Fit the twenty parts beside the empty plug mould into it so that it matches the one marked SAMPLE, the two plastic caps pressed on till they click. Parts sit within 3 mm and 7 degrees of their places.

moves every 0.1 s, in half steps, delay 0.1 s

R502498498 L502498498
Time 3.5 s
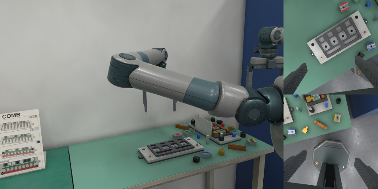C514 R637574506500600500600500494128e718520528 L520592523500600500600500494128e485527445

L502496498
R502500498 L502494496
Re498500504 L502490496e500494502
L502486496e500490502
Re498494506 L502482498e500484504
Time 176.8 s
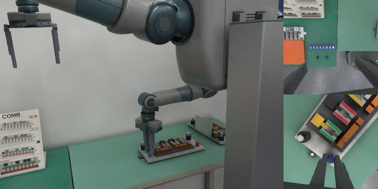C514 R504642513500600500577500436019e583568543 L408522458500600500588500547128e419458374

R502512498
R502512498
R502512498
R502514500
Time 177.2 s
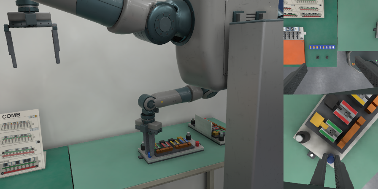C514 R504644513500600501577500436019e583568543 L408521458500600500588500547128e419457374

hold
R502510500
R502506500
R502500500
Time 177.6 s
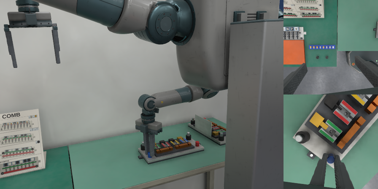C514 R504644513500600501577500436019e583568543 L408522458500600500588500547128e419458374

R502496500
R502492500
hold
hold
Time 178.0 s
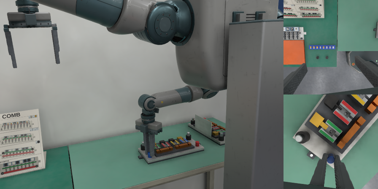C514 R504644513500600500577500436019e584569543 L408522458500600500588500547128e419458374

R504498498
hold
hold
hold
R502498500
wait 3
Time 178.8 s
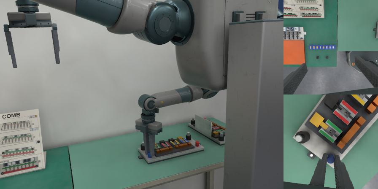C514 R504644513500600500577500436019e584568543 L408522458500600500588500547128e419458374

hold
R502498500500500500510
R502498500500500500507
hold
hold
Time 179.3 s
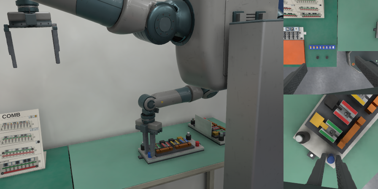C514 R504644513500600500577500436026e583568543 L408522458500600500588500547128e419458374

R502486498
R502464498
R504434498
R510408498
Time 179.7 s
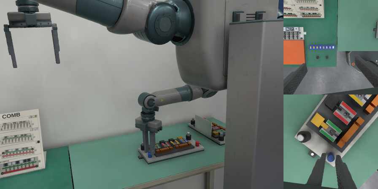C514 R504639513500600501577500436026e583567545 L408522458500600500588500547128e419458374

R522394493
R539386487e502458542
R557396480500500498540e508452548
R569414479500500498540e512444554
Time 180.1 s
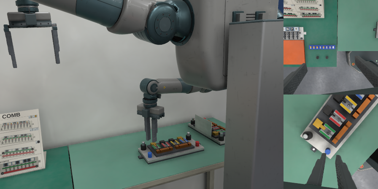C514 R508622511499600501577501436026e584562549 L408522458500600500588500547128e419458374

R571438479500500498540e514448549
R561458480e512456541
R545474486498500498500e507468526
R526488491e501482514
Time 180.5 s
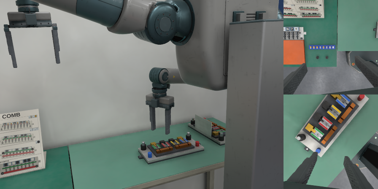C514 R519611508499600501577501436070e586554558 L408521458500600500588500547128e419458374

hold
hold
hold
R502498498
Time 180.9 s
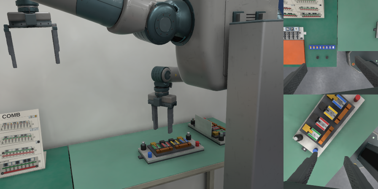C514 R521611507500600500577500436070e587551560 L408522458500600500588500547128e419458374

hold
hold
hold
hold
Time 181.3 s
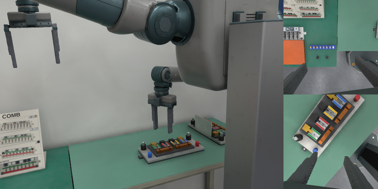C514 R521610507500600500577500436070e587551560 L408522458500600500588500547128e419458374

hold
hold
hold
hold
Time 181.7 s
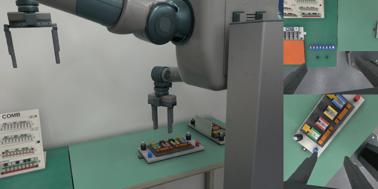C514 R521610507500600500577500436070e587551560 L408522458500600500588500547128e419458374

done
